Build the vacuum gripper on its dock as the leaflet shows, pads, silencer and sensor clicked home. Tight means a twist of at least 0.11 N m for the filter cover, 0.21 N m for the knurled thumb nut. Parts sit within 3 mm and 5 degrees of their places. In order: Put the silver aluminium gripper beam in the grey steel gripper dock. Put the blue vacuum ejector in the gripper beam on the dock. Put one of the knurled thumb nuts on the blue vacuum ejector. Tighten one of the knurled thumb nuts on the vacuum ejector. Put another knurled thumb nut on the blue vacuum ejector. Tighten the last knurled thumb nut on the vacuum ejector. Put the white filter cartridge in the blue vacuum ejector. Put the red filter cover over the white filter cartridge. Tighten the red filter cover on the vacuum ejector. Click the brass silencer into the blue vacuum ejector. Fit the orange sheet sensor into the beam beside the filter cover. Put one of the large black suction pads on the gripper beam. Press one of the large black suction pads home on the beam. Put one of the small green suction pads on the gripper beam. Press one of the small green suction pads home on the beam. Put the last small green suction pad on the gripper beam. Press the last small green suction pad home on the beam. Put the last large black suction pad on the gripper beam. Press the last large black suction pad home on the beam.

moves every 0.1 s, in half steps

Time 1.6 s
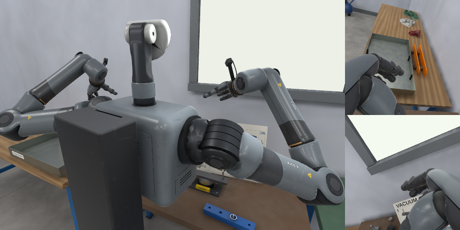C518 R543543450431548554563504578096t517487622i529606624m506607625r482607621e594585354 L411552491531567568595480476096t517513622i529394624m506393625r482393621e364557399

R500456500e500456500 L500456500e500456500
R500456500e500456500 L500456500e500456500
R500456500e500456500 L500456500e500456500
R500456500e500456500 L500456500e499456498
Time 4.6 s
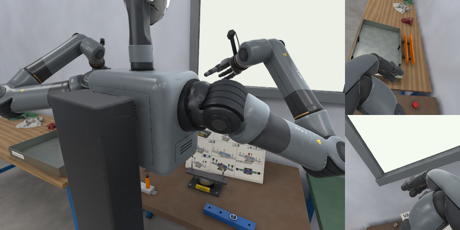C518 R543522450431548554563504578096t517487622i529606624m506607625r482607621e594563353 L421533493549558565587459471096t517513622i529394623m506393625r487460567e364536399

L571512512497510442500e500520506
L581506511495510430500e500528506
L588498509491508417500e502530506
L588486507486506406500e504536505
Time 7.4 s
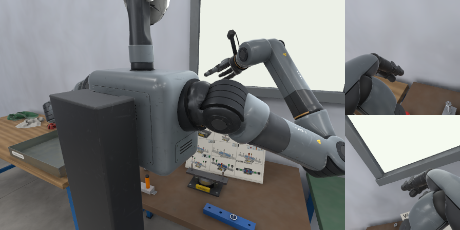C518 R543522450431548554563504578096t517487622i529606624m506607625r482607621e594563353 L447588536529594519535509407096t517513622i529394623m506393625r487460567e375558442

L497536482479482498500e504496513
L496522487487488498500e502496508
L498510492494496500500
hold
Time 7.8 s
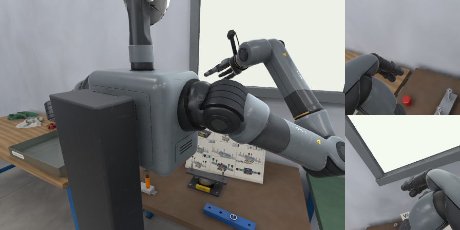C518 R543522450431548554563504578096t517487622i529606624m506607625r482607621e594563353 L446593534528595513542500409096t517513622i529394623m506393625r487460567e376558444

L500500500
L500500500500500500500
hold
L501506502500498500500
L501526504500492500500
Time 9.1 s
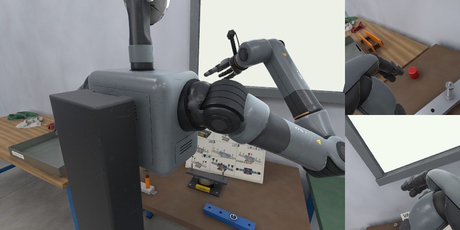C518 R543522450431548554563504578096t517487622i529606624m506607625r482607621e594563353 L445626527522595522570500429096t517513622i529394623m506393625r487460567e383573441

L497560428500474500500e511532459
L498554438500478500500
L499546454500484500500
L499536475498490501500
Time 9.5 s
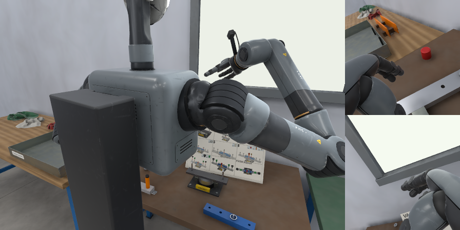C518 R543522450431548554563504578096t517487622i529606624m506607625r482607621e594563353 L445638513518595526582500442096t517513622i529394623m506393625r487460567e386579433

L500522492
L500510500500498500500
hold
hold
hold
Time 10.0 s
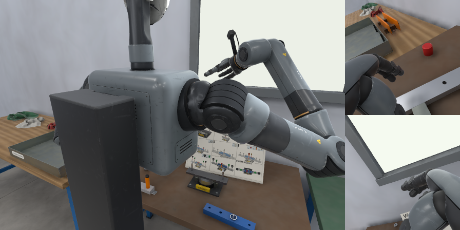C518 R543522450431548554563504578096t517487622i529606624m506607625r482607621e594563353 L445640513517595526583500444096t517513622i529394623m506393625r487460567e387581432

L499518504
L499538511
L500548515499498498500e514510510
L498550515
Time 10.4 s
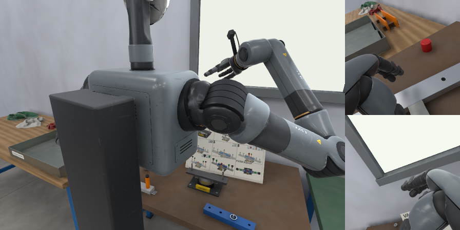C518 R543522450431548554563504578096t517487622i529606624m506607625r482607621e594563353 L445647515517595526583500444096t517513622i529394623m506393625r487460567e389582434

L500550513
L504544511
L505532509
L504522505
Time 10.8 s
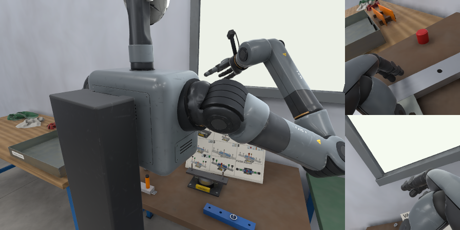C518 R543522450431548554563504578096t517487622i529606624m506607625r482607621e594563353 L445657517518595525583499444096t517513622i529394623m506393625r487460567e393585435

L502512501
hold
hold
Lt500497501i500502501m500503500
Lt500492502i499508501m500508500
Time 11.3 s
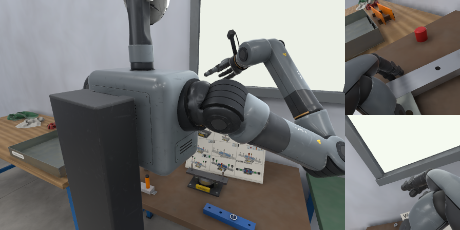C518 R543522450431548554563504578096t517487622i529606624m506607625r482607621e594563353 L445658517518595526583499444096t517513622i529394623m506393625r487460567e394586435

Lt500488502i499511501m500512500
Lt500490501i499512500m500512500
L500500500t500489500i500499500m500507500
Lt500495501i500504501m500503500r500500499
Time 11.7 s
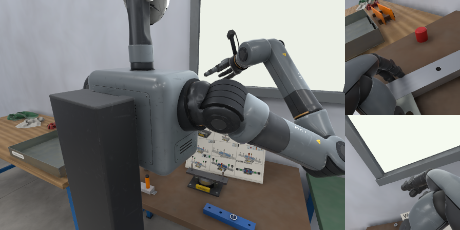C518 R543522450431548554563504578096t517487622i529606624m506607625r482607621e594563353 L445658518517595526583500445085t517504623i528402624m506402624r487460567e394586435

Lt500481502i499510502m500509500r500500497
Lt501468501i499519502m500516500
Lt501465500i499520502m500518500r500500497
Lt502465499i498521501m500519499r500500497
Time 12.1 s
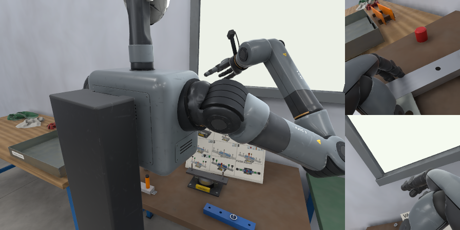C518 R543522450431548554563504578096t517487622i529606624m506607625r482607621e594563353 L445658518518595526583500445082t517501624i528403625m506403624r487460564e394586435

Lr500500497
Lr500500497
Lr500500497
L499498498
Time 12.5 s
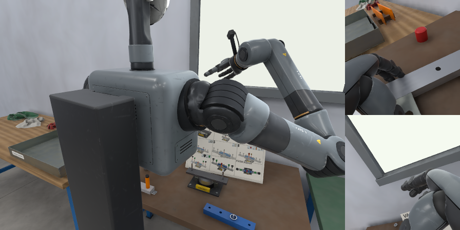C518 R543522450431548554563504578096t517487622i529606624m506607625r482607621e594563353 L445658518518595526583500445082t516501624i528403625m506403624r487460560e394586435

L499486498r500499497
L500474492
L499460469502504499500e473482487
L499456442502508499500r500499499e461474474
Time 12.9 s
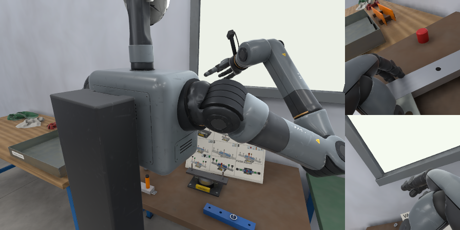C518 R543522451431548553563504578096t517487622i529606624m506607625r482607621e594563353 L445655515518595525583499444082t516501624i528403625m506403625r487459558e391584433

L501454420501510502500e461474462
L507456412502510501500e466476456
L512460410502510501500t504464499r500499499e468476457
L516466409501512502500e474476462
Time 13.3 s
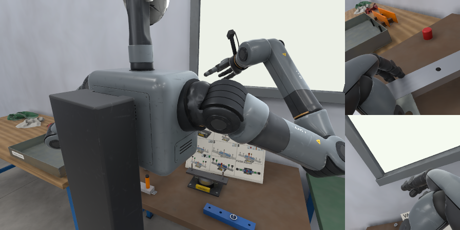C518 R542522450431548554563504578096t517487622i529606624m506607625r482607621e594563353 L446647496520595524578499438082t516501624i528403625m506403625r487458557e383579424

R502500499 L521466412500512500500e479478465
L526468413500514500500e484482469
L533468415501514502500e490490474
L539468415501514502500e495496478
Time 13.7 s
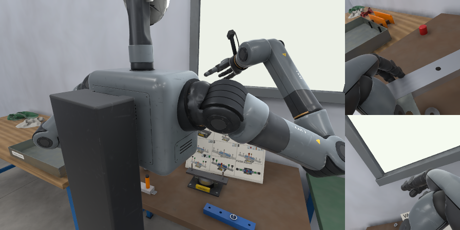C518 R543522450431548554563504578096t517487622i529606624m506607625r482607621e594563353 L451640478522595522572499430082t516501624i528403625m506403625r486457556e379575417

L544468418500516500500e501500483
L549468422500518500500e506508486
L556468429502518499500e515518489
L561468433502518499500e525526492
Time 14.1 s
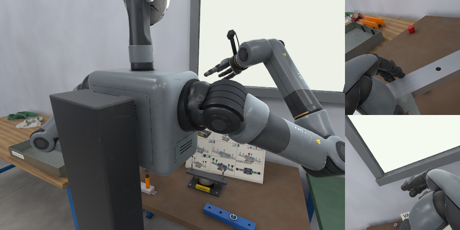C518 R543522450431548554563504578096t517487622i529606624m506607625r482607621e594563353 L462634461524595519563500422082t516502624i528403625m506403625r486457556e380577414

L567470440500520500500e532534496
L573470444500522500500e539540498
L577470451500524500500e547544502
L581472456500524500500e554546506
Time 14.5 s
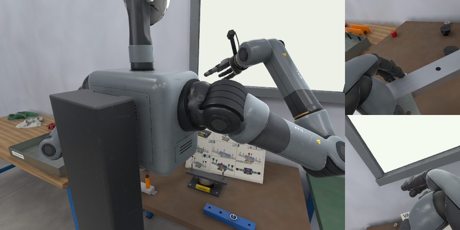C518 R543522450431548554563504578096t517487622i529606624m506607625r482607621e594563353 L475629450527595516552500414082t516502624i528403625m506403625r486457556e388585413

L585474464500526500500e560546511
L587474471500528500500e563542516
L588476479500532500500e565538522
L587478484502532499500e565534526
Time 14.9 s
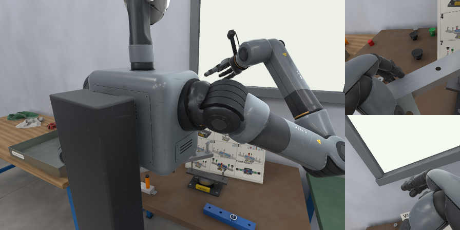C518 R543522450431548554563504578096t517487622i529606624m506607625r482607621e594563353 L494625443529595510533499406082t516502624i528403625m506403625r486457556e402595416

L584480489502534499500
L578480495500534500500t505464499i498519501
L573484501500534500500
L566486505502532499500
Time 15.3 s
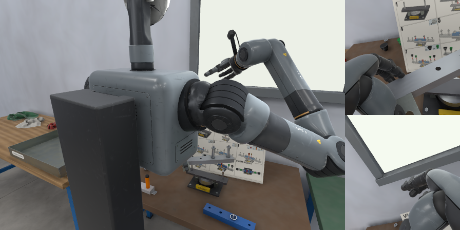C518 R543522450431548554563504578096t517487622i529606624m506607625r482607621e594563353 L512622441531595502509499400082t517502624i528403625m506403625r486457556e415600423

L562488506502532499500e538504541
L557490508502532499500e532502544
L553490509502532499500
L552492511500534500500t502464498
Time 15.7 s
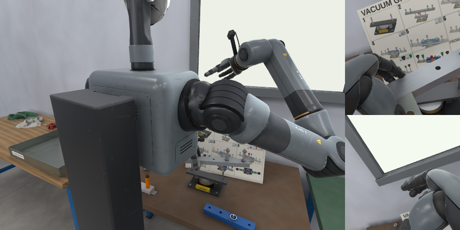C518 R543522450431548554563504578096t517487622i529606624m506607625r482607621e594563353 L526621442530595495484500401082t518502624i528403625m506404625r486457556e423601431

L548494513499534498500
L543496512501532498500
L533500511501526498500
L522504510502522499500
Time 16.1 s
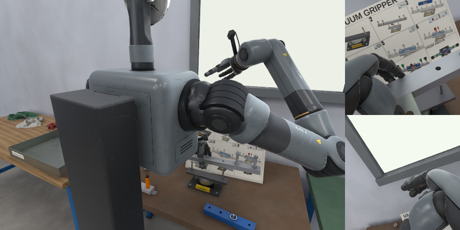C518 R543522450431548554563504578096t517487622i529606624m506607625r482607621e594563353 L536621444528595487460499408082t518502624i528403625m506403625r486457556e427599438

L510506505502512499500e498492521
L502508501501504498500
L498504499
L498498499
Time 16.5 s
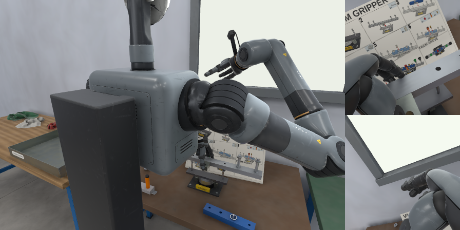C518 R543522450431548554563504578096t517487622i529606624m506607625r482607621e594563353 L539624445527595485453499412082t517502624i528403625m506403625r486457556e426598441

hold
L498494501
L498494501
hold
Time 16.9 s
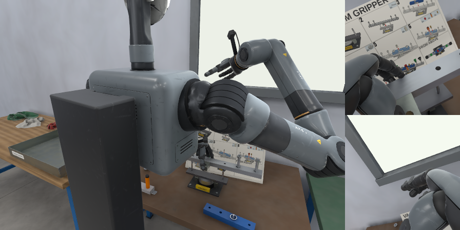C518 R543522450431548554563504578096t517487622i529606624m506607625r482607621e594563353 L539624445527595485453499412082t517502624i528403625m506403625r486457556e426598441

hold
hold
hold
L498492499
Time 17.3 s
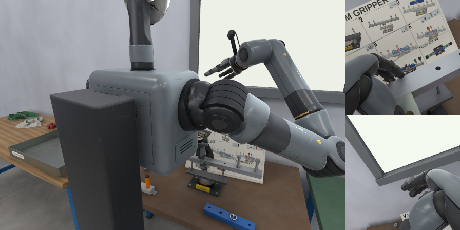C518 R543522450431548554563504578096t517487622i529606624m506607625r482607621e594563353 L539624445527595485453499412082t517502624i528403625m506403625r486457556e426598441

hold
hold
Lt502464499i499519501
hold
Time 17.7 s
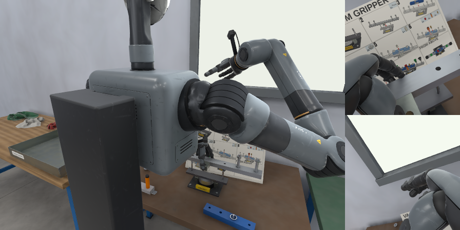C518 R543522450431548554563504578096t517487622i529606624m506607625r482607621e594563353 L539624445527595485453499412082t517502624i528403625m506403625r486457556e426598441

L498496501504500499500
L497498503504498501500
L497500503504498501500
L499502502
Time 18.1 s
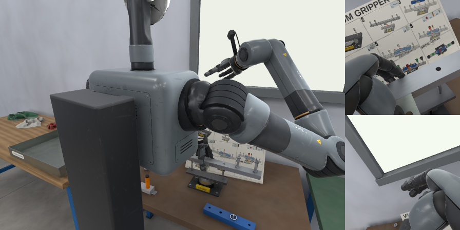C518 R543522450431548554563504578096t517487622i529606624m506607625r482607621e594563353 L538625445527595487454501411082t516502624i528404625m506403625r486457556e426598441

L499504502
L498506501
L498506499
L498504499
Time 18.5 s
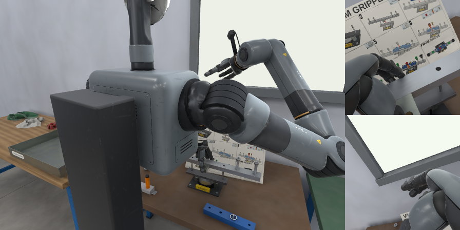C518 R543522450431548554563504578096t517487622i529606624m506607625r482607621e594563353 L538628446527596487454501411082t516502624i528404625m506404625r486457556e426598440

L498504501
L498506501
L498510501
L498494501
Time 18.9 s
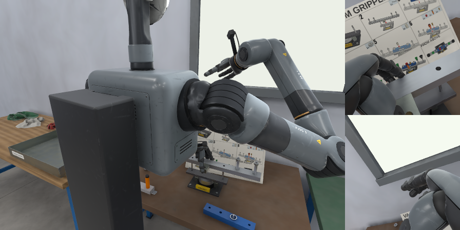C518 R543521449431548554563504578096t517487622i529606624m506607625r482607621e594563353 L538628446528595488454502411082t516502624i528404625m506404625r486457556e425598440

hold
hold
Lt504463499i499518501m499517499
hold
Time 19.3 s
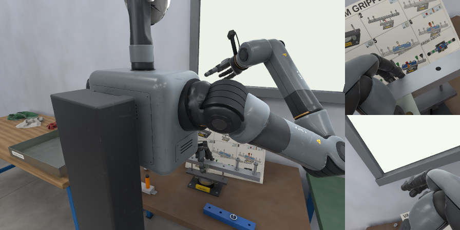C518 R543522450431548554563504578096t517487622i529606624m506607625r482607621e594563353 L538628446527596487454501411082t516502624i528404625m506404625r486457556e425598440

hold
L501492498502500499500
L503494497
L503494497502500499500
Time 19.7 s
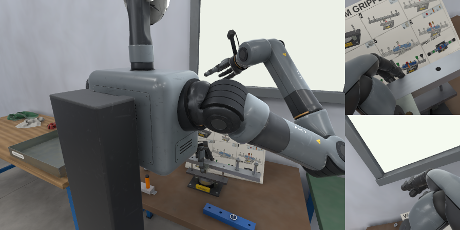C518 R543522450431548554563504578096t517487622i529606624m506607625r482607621e594563353 L538628446526596488455501411082t516502624i528404625m506404625r486457556e426599440

L503494497
L502494499
hold
L500496500
L498496499
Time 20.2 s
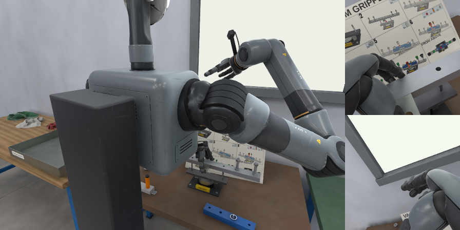C518 R543522450431548554563504578096t517487622i529606624m506607625r482607621e594563353 L538628446526596488455501411082t516502624i528404625m506404625r486457556e426599440

L497496497502502499500
L496496495
L498494494502500499500
L500494494501498498500
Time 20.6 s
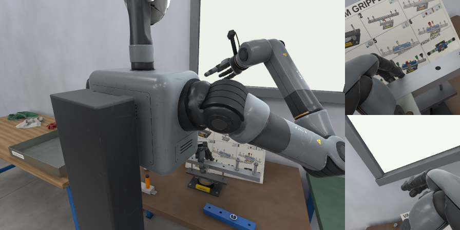C518 R543522450431548554563504578096t517487622i529606624m506607625r482607621e594563353 L538629446526596488454502411082t517502624i528403625m506403625r486457556e425599440

L502496493
L505496494500500500500t505464499i499519501m499518499
L506496498
L506496500500502500500
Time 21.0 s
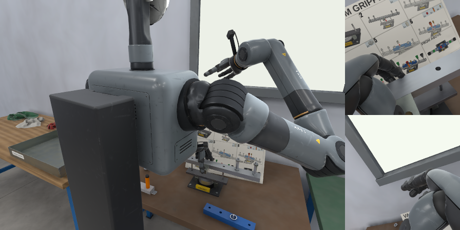C518 R542522450431548554563504578096t517487622i529606624m506607625r482607621e594563353 L538629446526596488455501411082t516502624i528404625m506403625r486457556e426599440

L504496501
L502494501501502498500
L498494501
L498494499502500499500
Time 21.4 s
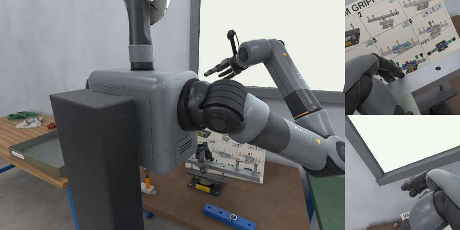C518 R543522450431548554563504578096t517487622i529606624m506607625r482607621e594563353 L538629446527596488454501411082t517502624i528404625m506404625r486457556e425599440

L497496497502498499500
L501498496
L501500496
L501502496
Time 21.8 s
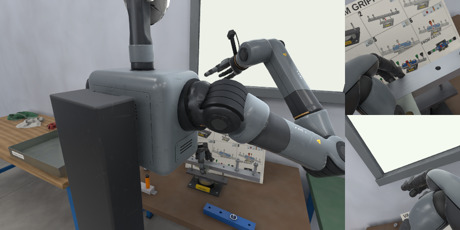C518 R543522450431548554563504578096t517487622i529606624m506607625r482607621e594563353 L538630446527596488455502411082t517502624i528404625m506404625r486457556e425599439

L501504496
L501506496
L501506496
L501506496
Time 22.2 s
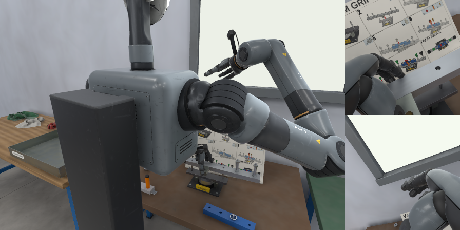C518 R543522450431548554563504578096t517487622i529606624m506607625r482607621e594563353 L538631446527596489455502411082t517502624i528404625m506404625r486457556e425599439

L499494498
hold
L501494498
hold
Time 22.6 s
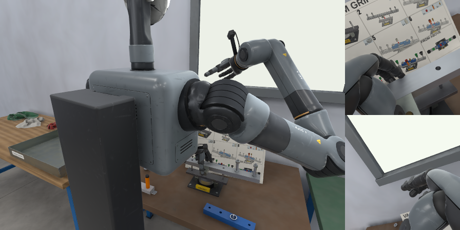C518 R543522450431548554563504578096t517487622i529606624m506607625r482607621e594563353 L538631446527596488455502411082t517502624i528404625m506404625r486457556e425599439

hold
hold
L503496495
L505496494
hold
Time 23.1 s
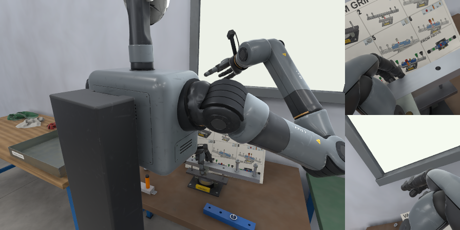C518 R543522450431548554563504578096t517487622i529606624m506607625r482607621e594563353 L538631446527596488455502411082t517502624i528404625m506404625r486457556e425599439

L505496496
L503498497
L502498499
hold
L499498498500502500500
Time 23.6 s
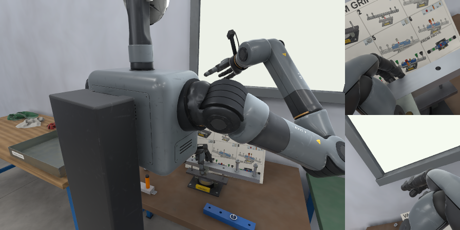C518 R543522450431548554563504578096t517487622i529606624m506607625r482607621e594563353 L538631446527596488455502411082t517502624i528404625m506404625r486457556e425599439

L499500496
L500500494
hold
L502500493500498500500
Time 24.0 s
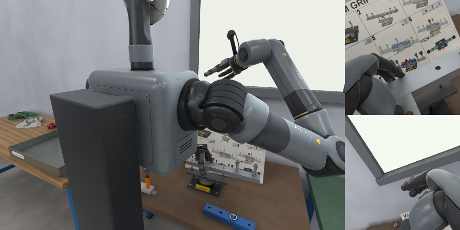C518 R543522450431548554563504578096t517487622i529606624m506607625r482607621e594563353 L538631446527596488455502411082t517502624i528404625m506404625r486457556e425599439

L504500493
L505502494
L505502496500502500500
L499494498502500499500
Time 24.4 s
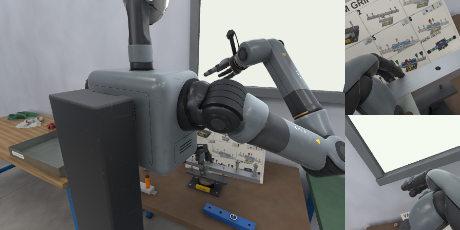C518 R542522450431548554563504578096t517487622i529606624m506607625r482607621e594563353 L538631446527596489455502411082t516502624i528404625m506404625r486457556e425599439

hold
hold
hold
hold
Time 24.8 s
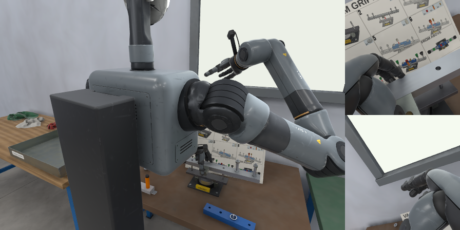C518 R543522450431548554563504578096t517487622i529606624m506607625r482607621e594563353 L538631446527596489455502411082t517502624i528404625m506403625r486457556e425599439

hold
Li499519501m499518498
L503496497i499519501m499518498
L505496496i499519501m499518498
Li499518501m499517498
L504498499500498500500i499518501m499517498
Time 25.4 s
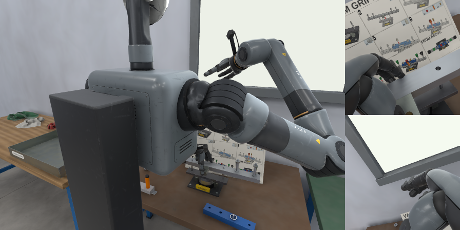C518 R542522450431548554563504578096t517487622i529606624m506607625r482607621e594563353 L538631446527596489455502411082t516502624i528404625m506404625r486457556e426599438

Li499518501m499517498
L502498499502500499500t506463499m499517499
L500498500502502499500m499517499
L499498498500502500500m499517499
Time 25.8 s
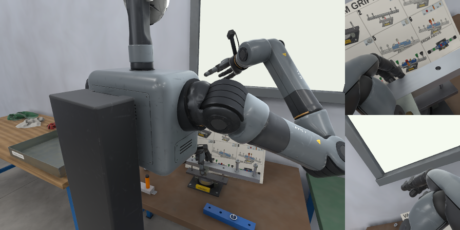C518 R543522450431548554563504578096t517487622i529606624m506607625r482607621e594563353 L538631446527596489455503411082t517502624i528404625m506404625r486457556e425599439

L499500498m499517499
L501500496m499517499
L502500493500498500500m499517499
Lm499517499
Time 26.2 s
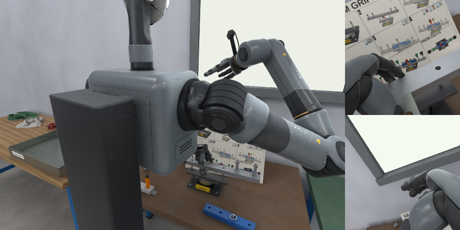C518 R543522450431548554563504578096t517487622i529606624m506607625r482607621e594563353 L538631446527596489455502411082t517502624i528404625m506403625r486457556e425599438

L505502494500498500500m499518499
L505502496m499518499
L499494498502500499500m499517499
Lm499518499
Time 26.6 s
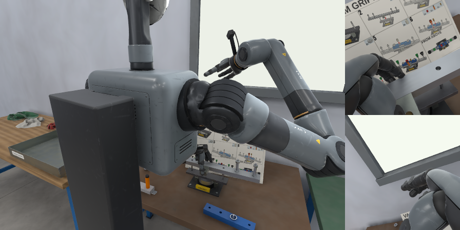C518 R542522450431548554563504578096t517487622i529606624m506607625r482607621e594563353 L538631446527596489456503410082t517502624i528404625m506403625r486457556e425599438

Li499519501m499518498
Li499519501m499518498
Li499519501m499518498
Li499519501m499518498
L501496498500500500500i499519501m499518498
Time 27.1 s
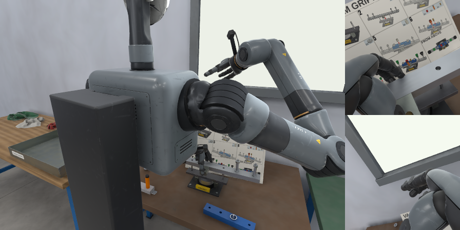C518 R543522450431548554563504578096t517487622i529606624m506607625r482607621e594563353 L538631446527596489455503411082t517502624i528404625m506404625r486457556e425599438

L502498499501500502500i499519501m499517498
L502500501499500504500i499519501m499517498
L502504501i499518502m499517499
L502510499i499519502m499517499
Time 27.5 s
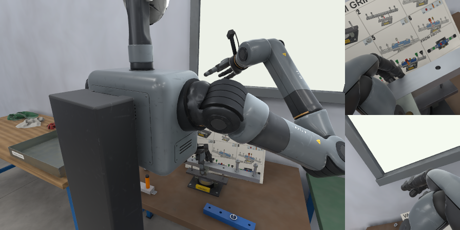C518 R542521450431548554563504578096t517487622i529606624m506607625r482607621e594563353 L538631446525596488455501411082t517502624i528404625m506404625r486457556e426599439

L500494500i499519502m499517499
Li499519501m499517499
L502496501i499520501m499518498
Li499519501m499517499
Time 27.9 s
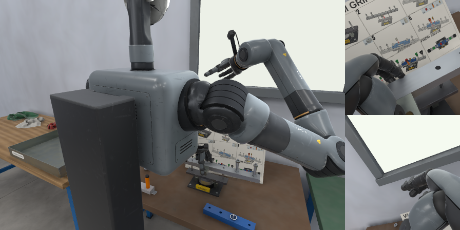C518 R543522450431548554563504578096t517487622i529606624m506607625r482607621e594563353 L538631446525596488455501411082t518502624i528404625m506404625r486457556e426599438

Lt504463499i499518501m499517499
Li499519501m499517498
Li499519501m499517498
L502496499502500501500i499519501m499517498
L502494499504500501500i499518501m499517499
